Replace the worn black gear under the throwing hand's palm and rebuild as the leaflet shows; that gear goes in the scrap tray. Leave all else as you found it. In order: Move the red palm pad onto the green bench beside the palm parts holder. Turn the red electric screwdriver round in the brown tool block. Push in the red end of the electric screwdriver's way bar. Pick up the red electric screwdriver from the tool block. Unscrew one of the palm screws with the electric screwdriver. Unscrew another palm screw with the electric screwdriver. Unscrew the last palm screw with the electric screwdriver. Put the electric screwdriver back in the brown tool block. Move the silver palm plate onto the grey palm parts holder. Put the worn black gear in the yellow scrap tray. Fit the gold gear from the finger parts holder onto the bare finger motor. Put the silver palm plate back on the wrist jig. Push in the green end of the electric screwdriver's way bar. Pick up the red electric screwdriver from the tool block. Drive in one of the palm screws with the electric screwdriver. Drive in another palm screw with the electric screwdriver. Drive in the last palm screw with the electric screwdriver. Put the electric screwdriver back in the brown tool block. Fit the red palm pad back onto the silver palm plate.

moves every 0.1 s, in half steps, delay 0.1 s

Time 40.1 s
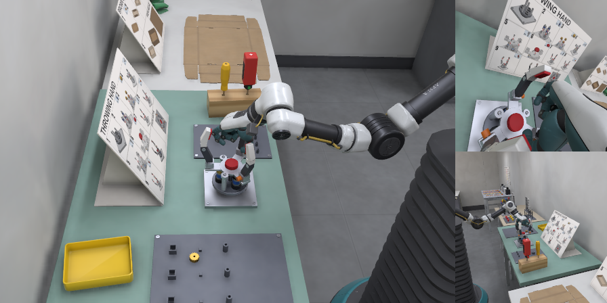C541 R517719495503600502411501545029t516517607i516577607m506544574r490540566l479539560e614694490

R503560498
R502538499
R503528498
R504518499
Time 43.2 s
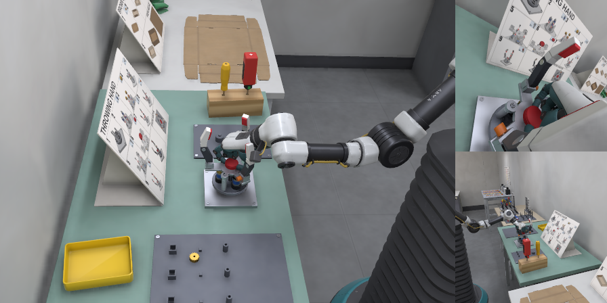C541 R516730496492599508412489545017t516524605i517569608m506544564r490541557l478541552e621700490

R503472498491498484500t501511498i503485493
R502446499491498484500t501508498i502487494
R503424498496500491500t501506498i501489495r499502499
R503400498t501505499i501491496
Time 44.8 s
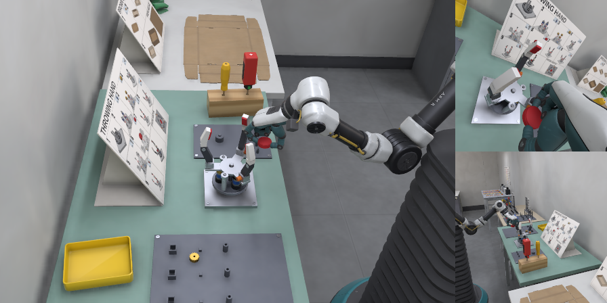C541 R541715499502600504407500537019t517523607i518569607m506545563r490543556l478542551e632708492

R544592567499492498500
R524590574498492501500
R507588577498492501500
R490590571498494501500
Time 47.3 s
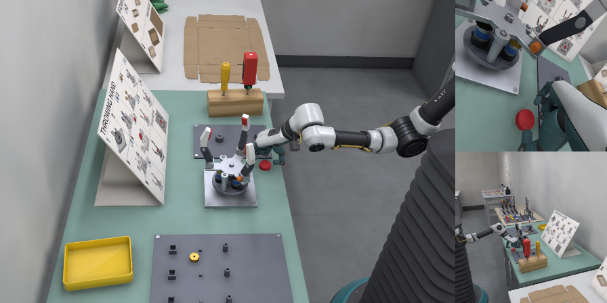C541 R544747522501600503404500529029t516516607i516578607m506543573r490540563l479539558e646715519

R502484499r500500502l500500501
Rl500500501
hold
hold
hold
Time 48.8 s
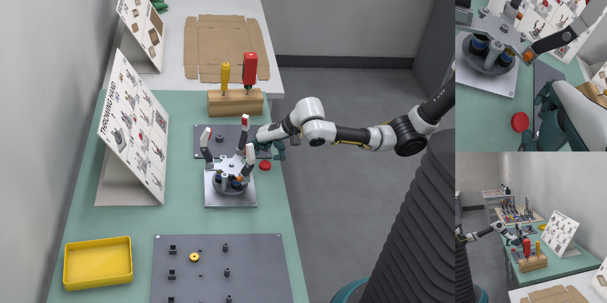C541 R544744522501600503404500529030t516516608i516578609m506544574r490540566l479539560e645715519

Rt498478515i499522514
Rt498478508
Ri501508501
Ri501504499
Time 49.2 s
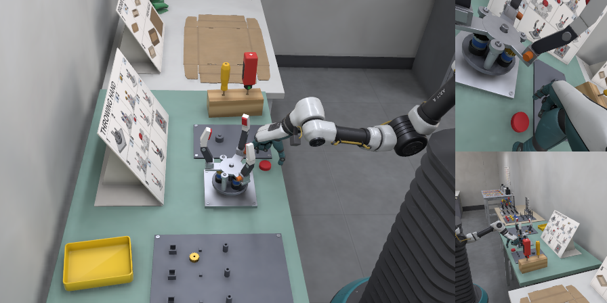C541 R544744522501600503404500529065t515493624i514602625m506544574r490540566l479539560e645715519

Rt500496499
hold
hold
hold
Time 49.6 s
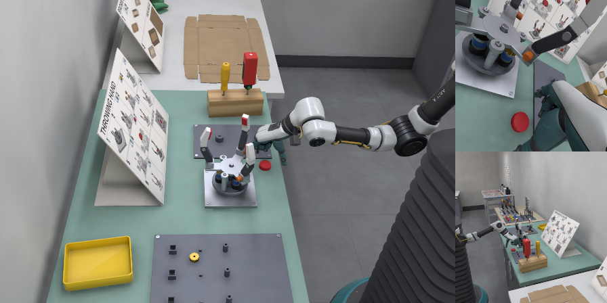C541 R544744522501600503404500529072t515488623i515606624m506544574r490540566l479539560e645715519

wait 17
R494480519500496500500t500509502i500496502
R487462544500492497500t500518502i500489502
R479440570500488497500i500489501
R476430582499484496500t500512500i500487500
R473424592499482496500t500509500i500489500
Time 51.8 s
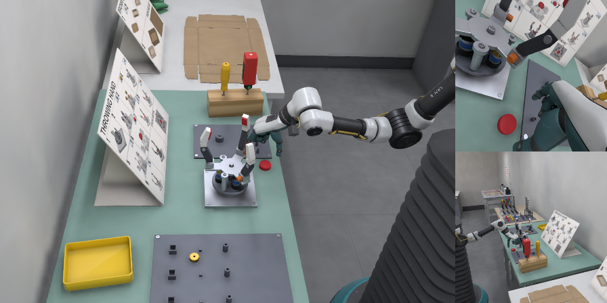C541 R542739529502600504403501525052t516502625i515595626m506544574r490540566l479539560e642712527

R474420593501482494500i500490500
R477418594501482494500t500513499i500490500m500500499r500500499l500500499
R480416591499484496500t500502500i500497500m500500501r500500501l501500500
R483414589499484496500t500512499i500488499m500500499r500500499l500500499
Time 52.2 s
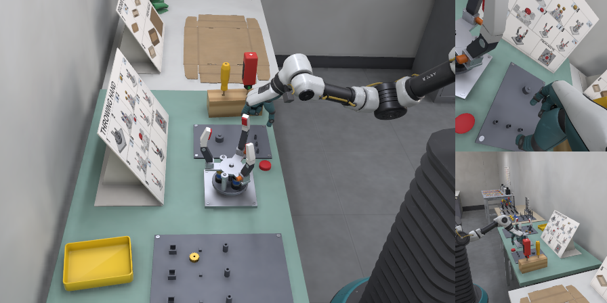C541 R536723549506600504401505512033t515515624i515581625m506544574r490540565l478539559e634697551

R486412587498484497500t500496500i500502500m500500501r500500501l500500501
R489410587497484500500
R493412589497484500500
R494414594497484502500
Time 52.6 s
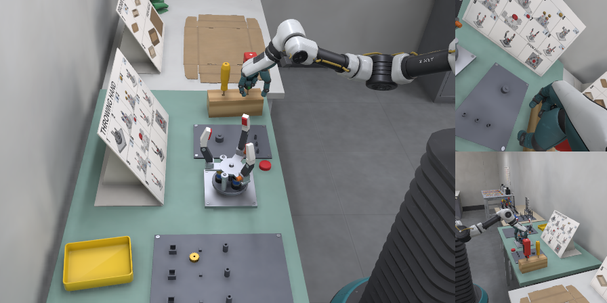C541 R534710564507600503400507503032t516515624i515580625m506544574r490540566l478539560e631685562

R498420596495484504500
R500432602496486508500
R501448600497486510500
R501466586497490510500
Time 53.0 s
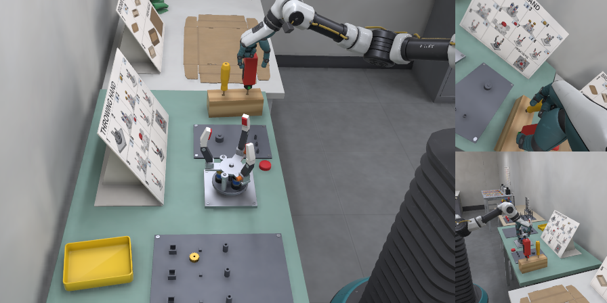C541 R532694585504600501400504491036t515512624i515582625m506544575r490540566l478539560e629668572

R502480563498492507500
R502490533
R503494510500498503500
hold
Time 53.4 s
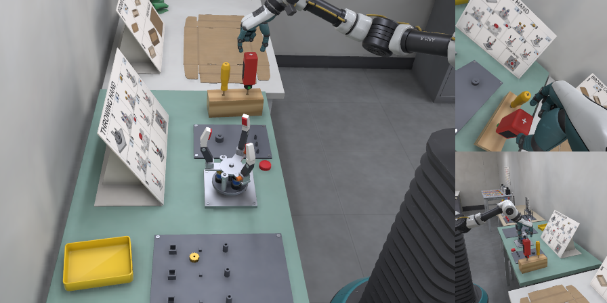C541 R532691596500600500401500486036t515512624i515582625m506544575r490540566l478539560e627664573

hold
hold
hold
R503518498502500499500
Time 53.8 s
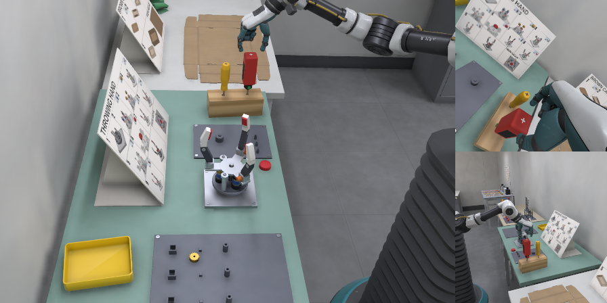C541 R532691596500600500401500486036t515512624i515582625m506544575r490540566l478539560e628664573

R505538496
R505546496
R504536499
R504518499
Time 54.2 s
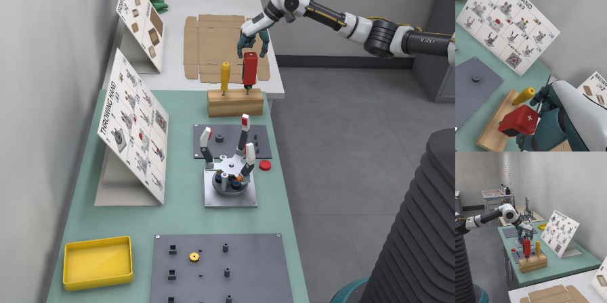C541 R532698596500600500401500486036t515512624i515582625m506544575r490540566l478539560e629667573

R503506498
hold
hold
R503496498
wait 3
R505496496
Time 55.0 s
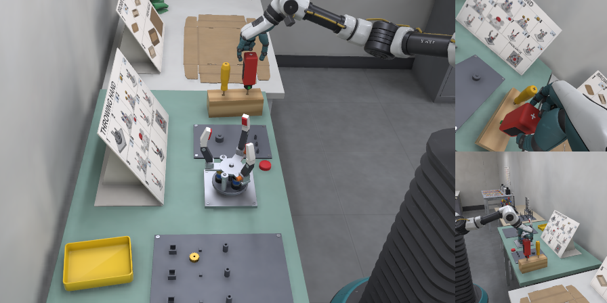C541 R532700596500600500401500486036t515512624i515582625m506544575r490540566l478539560e629667573

hold
hold
hold
Rt500512500i500488500
hold
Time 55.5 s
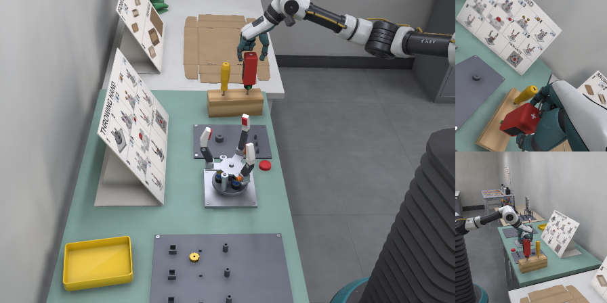C541 R532700596500600500401500486036t515512624i515582625m506544575r490540566l478539560e630667573

Rt500507500i500492500
Ri500499499m500500499r500500499l501500499
Rt500506499i501494499m500500497r500500497l501500497
Rt500509498i501492498
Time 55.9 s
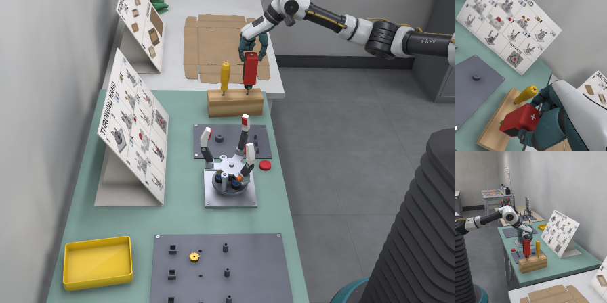C541 R532700596500600500401500486025t515519624i515574625m506544574r490540566l479539560e630667573

Rm500500497r500500497l501500497
Rt501512498i501489498m500500497r500500497l501500497
Rm500500497r500500497
R503494498m500500497r500500497l500500498
Rm500500497r500500497l500500498
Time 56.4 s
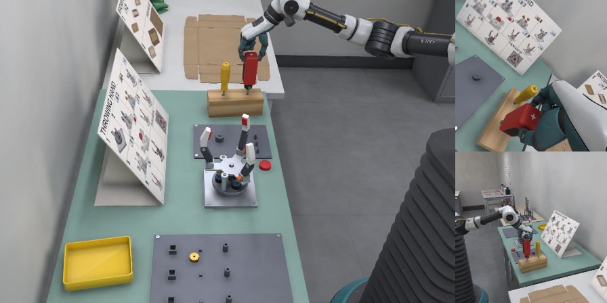C541 R532700596500600500401500486022t516521624i516573625m506544570r490540561l480539555e630667573

hold
Rt500510498i501488498m500500497r500501497l500501498
hold
R503494498m500500497
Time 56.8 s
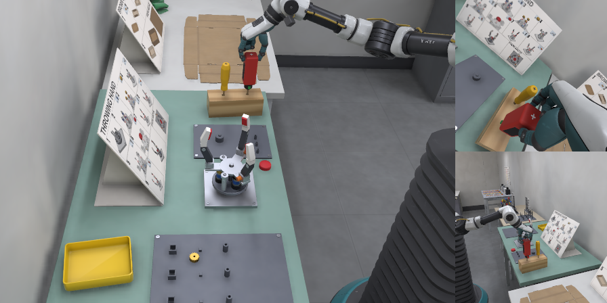C541 R532700596500600500401500486022t515521624i515573625m506544565r491541557l479540552e630667573

Rm500501498r499501499l500501499
hold
hold
R503494498501520502500t501511498i501489498m500500499r500501499l500501499
R503494498501540502500
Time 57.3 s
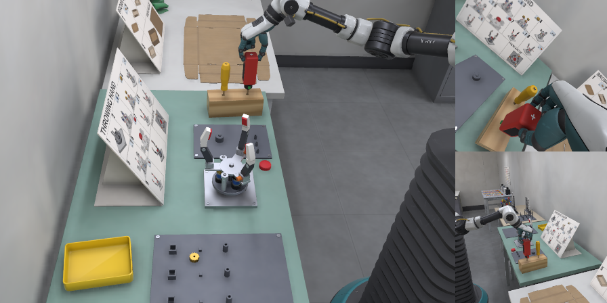C541 R532700596500600500401500486023t515521624i515573625m506545563r490541557l478541552e630667573

R505494496500560500500
R505494496500570500500
R502494496500576500500
R502494496501578502500
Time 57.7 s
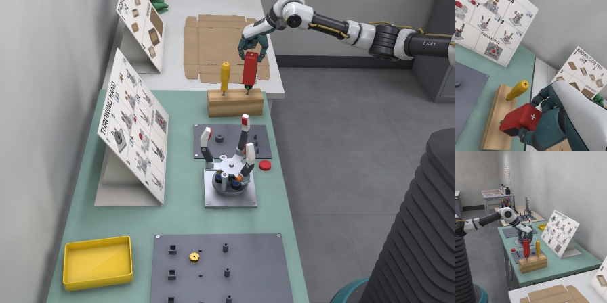C541 R533700596500600500405500532023t516521624i515573625m506545562r490542556l478542551e633671573

R502494496500576500500
R503494498502574499500
R502494499502562499500
R502494496502546499500
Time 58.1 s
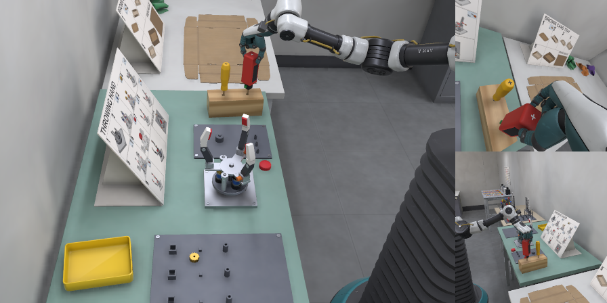C541 R532700596500600500430500571023t516521624i515573625m506545562r490542556l478542551e625679563

R502494496502526499500
hold
hold
R504494499
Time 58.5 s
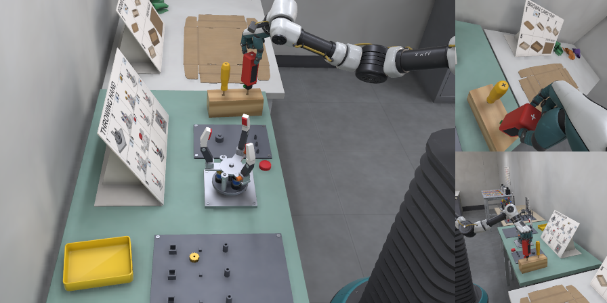C541 R532700596500600501439500579023t516521624i515573625m506545562r490542556l478542551e622680559

hold
Rt500505499i500494499
Rt500499500i500499500
Rt500498500i500502500
Rt500496500i500505500
R504480499t500490500i500511500m500499503r500499502l500499501
R504456499t500486500i500513500m500499507r500498506l501497503
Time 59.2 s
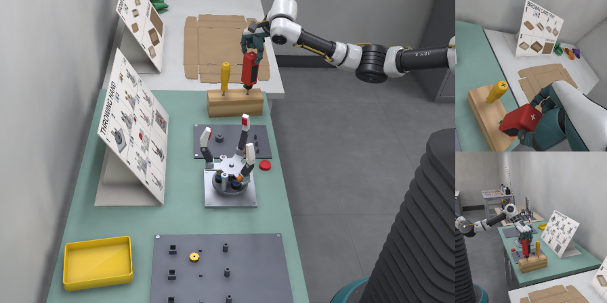C541 R532699596501600501438500579030t515516624i515579625m506544563r490542556l478542551e622679559

R503442490510494503500t500489500m500498507r500500505l500499504
R502452479525484507500m500499507r500499503l500499503
R502474466541476509500i500501500m500500505r500500502l500501504
R503492463551470512500m500501504r500500502l501499504
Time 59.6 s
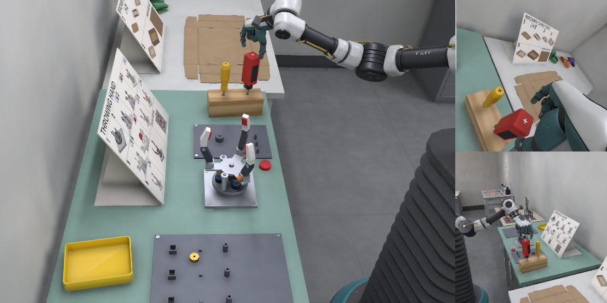C541 R532691594498599510434491574045t515505624i515588625m506543571r490541561l478540555e622679560

R503504463557468513500r500500502l501499504
R501512467557466513500r500500502
R502520472554466513500r500500502
R504528475554464510500r500500502
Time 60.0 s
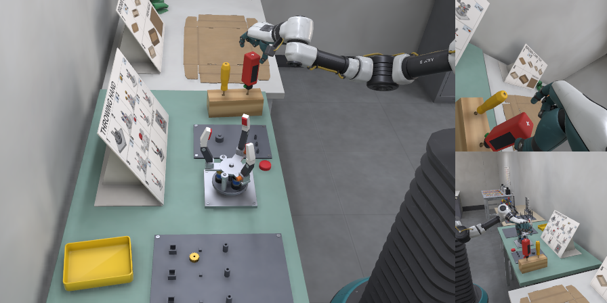C541 R532692589482587546422459547046t515505624i515588625m506544574r490540564l479539559e635690560

R507536480556464509500r500500502
R510540483556464509500
R514544485555464507500
R518546487555464504500
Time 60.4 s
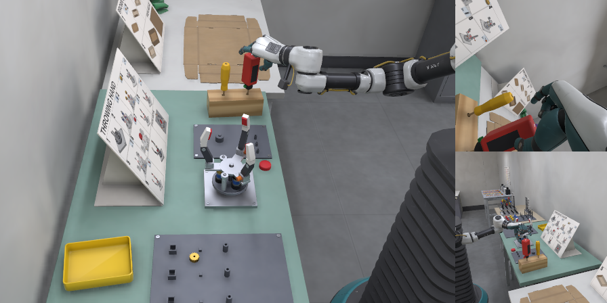C541 R533699586464564568418444510046t515505624i515588625m506544574r490540566l479539559e648694563

R523550491556464499500
R525552494556464496500
R529554496555464494500
R532554496556464492500
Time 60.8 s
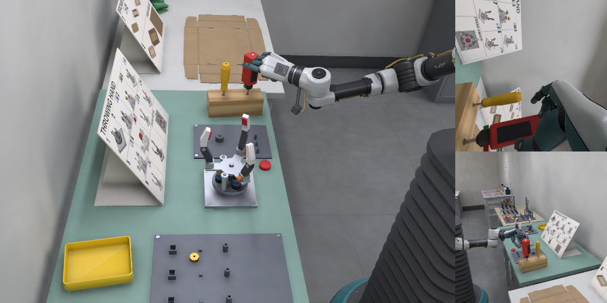C541 R536707585450541576419447475046t515505624i515588625m506544574r490540566l479539559e657693567

R529548499550468491500
R523538498540474491500
R514524499525482494500
R507508500513490498500
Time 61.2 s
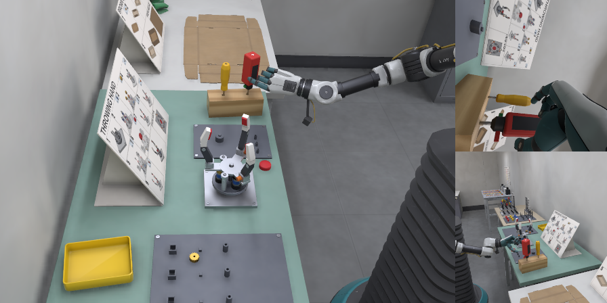C541 R541715585437521575424464446046t515505624i515588625m506544574r490540566l479539559e663687574

R502498499
R500496497500500500500
hold
hold
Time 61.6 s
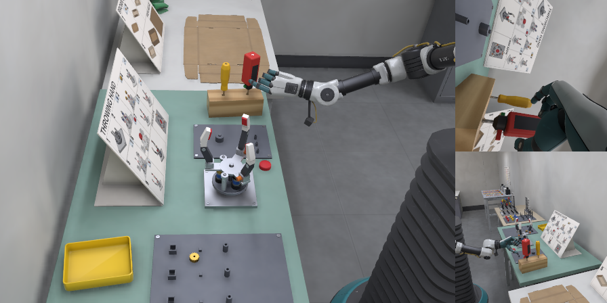C541 R541716585435518574425467442046t515505624i515588625m506544574r490540566l479539559e663685575

hold
hold
R499496498
R496496498
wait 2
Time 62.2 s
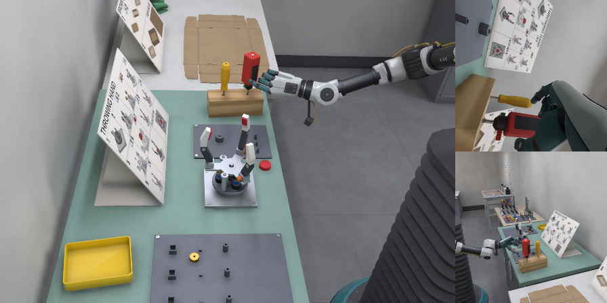C541 R541716585435519574425466443046t515505624i515588625m506544574r490540566l479539559e663685575

hold
R491508511500500503500
R482520526499500506500
R471532538
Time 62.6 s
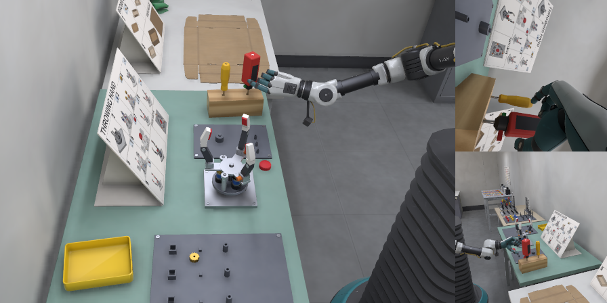C541 R540717586435518574426466443046t515505624i515588625m506544574r490540566l479539559e663685575

R468532541
R472526533
R481516521
R491504509
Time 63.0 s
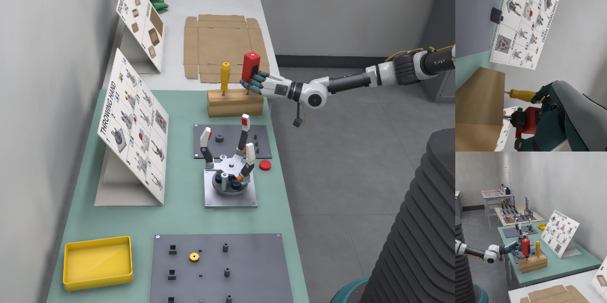C541 R534723594435517574426464443046t515505624i515588625m506544574r490540566l479539559e656689571

hold
R502496499
R502496499
hold
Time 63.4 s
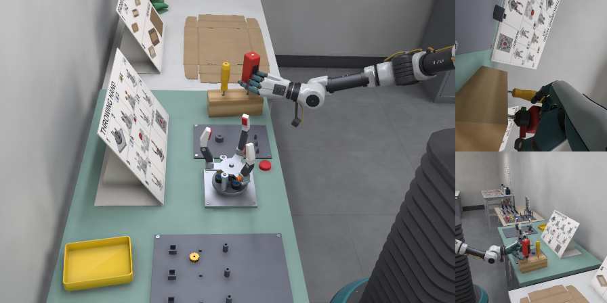C541 R533724595435517574426464443046t515505624i515588625m506544574r490540566l479539559e655689570

Rt500512500i500488500
hold
Rt500501500i500493500
Rt500501500r500500499
Rt501510499i501492499m500500497r500500497l500500498
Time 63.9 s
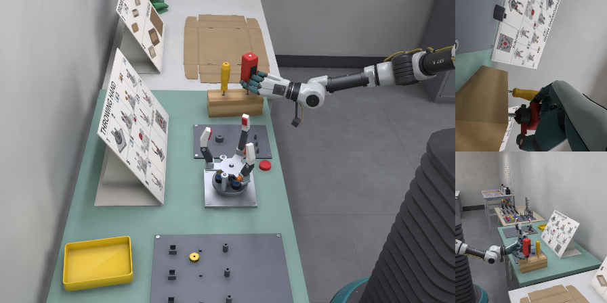C541 R533724595435517574426464443037t515510624i515580626m506544574r490540566l479539559e655689570

Rt501520498i501485498l501500497
Rm500500497r500500497
Rt501521496i502480496m500500497r500500497l501501497
Rt501519496i502481496m500500497r500500497
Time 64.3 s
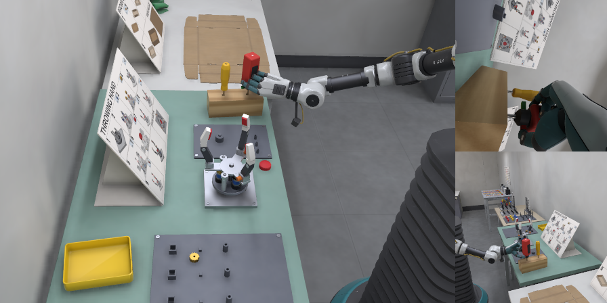C541 R533724595435517574426464443025t515519624i515575625m506544570r490540562l479539556e654689570

Rt502517497m500500497r500500497l500500498
Rt502514498i501484497m500500497r500500497l500500498
Rt502511498i501488498m500500497l500500498
Rt502508499i501492499m500500497r500501497l500501498
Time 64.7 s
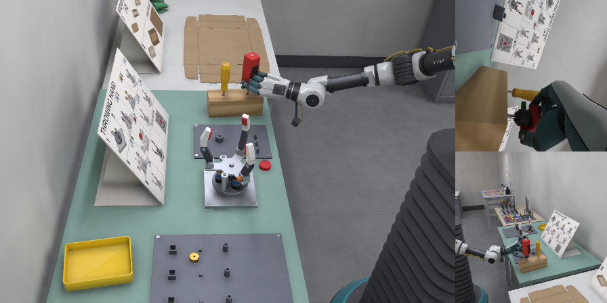C541 R533724595435517574426464443025t515519624i515574625m506544567r490540559l479540553e654689570

Rt502505499i501494499m500500497
R503498498t501504500i500496500r499502499l500501499
Rt501503500i500497500m500500501r499501501l500501501
Rt501502500i500497500m500500503r500500503l500500502
Rt501501500i500497500m500500504r500499503l500499503
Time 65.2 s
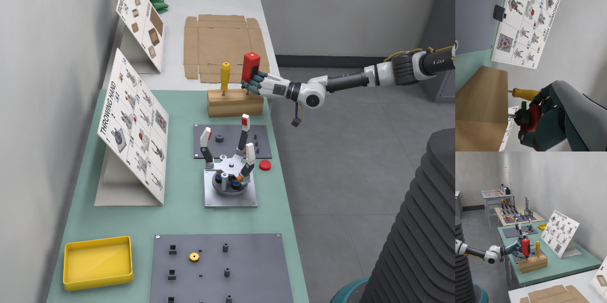C541 R533724595435517574426464443026t515519624i515576625m506544565r490542558l478541552e655689570

Rt501500500m500500504r500499503l501499503
Ri500498500m500500502l500500501
Rt500501500i500499500m500500499r500500499l500500499
Rt500499500i500501500m500500497
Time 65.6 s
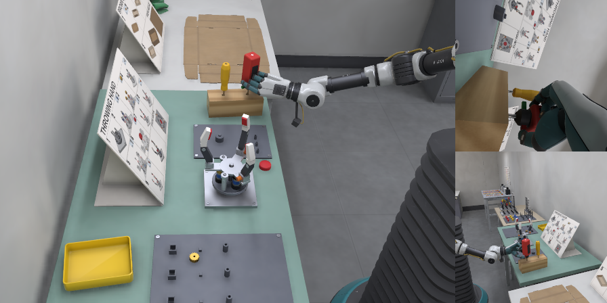C541 R533724595435517574426464443027t515518624i514576626m506544569r490541561l478540555e655689570

Rt500497500i500503500m500500498l500501499
R504494495t500495500i500505500r500501499l500501499
R511486485t500489500i500511500m500500503r500500502l500500502
R519476471i500508500m500499505r500500503l500500502
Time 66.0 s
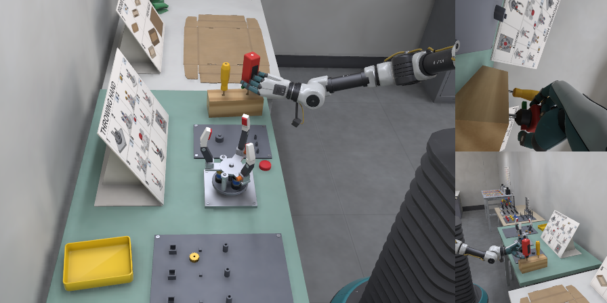C541 R534724595435517574426464443031t515516624i514579626m506544567r490541559l478541554e655689570

R529466459m500500506r500500504l500500503
R533462454r500501503l501498503
R531466458i501500500m500500503r500500502l501499503
R521474467r500500502l501499503
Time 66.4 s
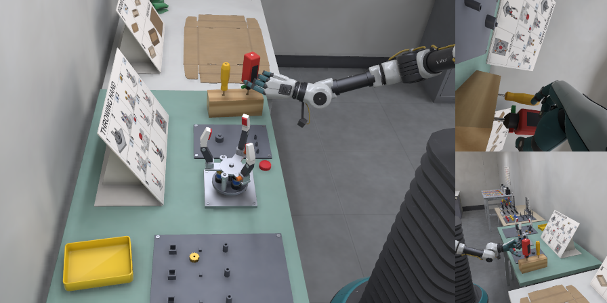C541 R538720588435518574426464443044t515507624i514587626m506544573r490541563l478540557e660687573

R511484482
Rr500499501
Rr500499501
hold
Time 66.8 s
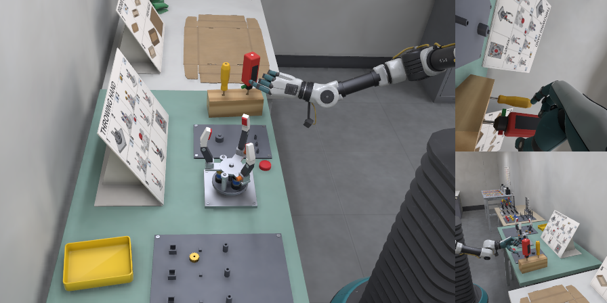C541 R541717585435517574426464443044t515506624i515587626m506543574r490541565l479539560e663686574

hold
hold
hold
R499496496
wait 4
Rt500498500i500503500m500500504r500500501
Rt500492500i502509500m499503520r500497512l500499504
Rt500486500i504514500m498524542r498512541l501500525
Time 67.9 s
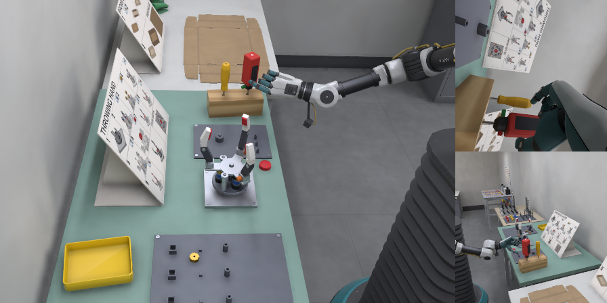C541 R541716584435517574426464443045t515505624i515589626m506543576r490540566l479539560e663686574

Rt501484499i505512499m498555545r497539554l497523546
Ri504510498m499553530r497565541l492558540
Rm500540510r499550518l492563518
Rm500518500r500527501l496538499
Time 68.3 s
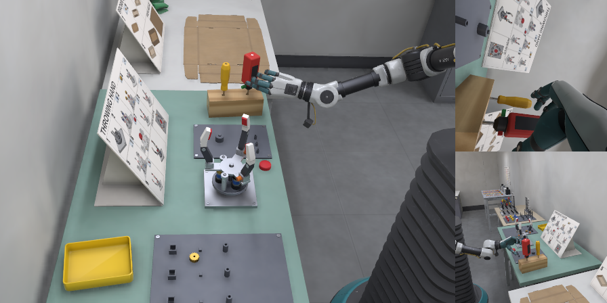C541 R541717584435517574426464443094t515489623i520602625m504594626r487586624l474575610e663686574

Rr500513498l500514495
Rl500507497
R498492497497502500500t500510501i500495501m500494500r500497499l501491503
R486480495485510503500t500516501i500488501m500488500r500489500l501491504
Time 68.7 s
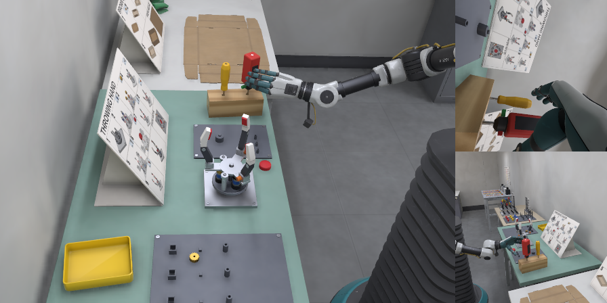C541 R541716584435517574426464443096t515488623i521606624m504606625r487605622l472602604e663686574

R475462493470520507500i500488501m500488500r500489500l500489504
R466450490455530510500t499512500i500492499m500488500r500489500l500494501
R465444489448534511500t499506500i500491499m500488500r500489500l499496500
R469446491444536508500t500503500i500495500m500494500r500494500l499501499
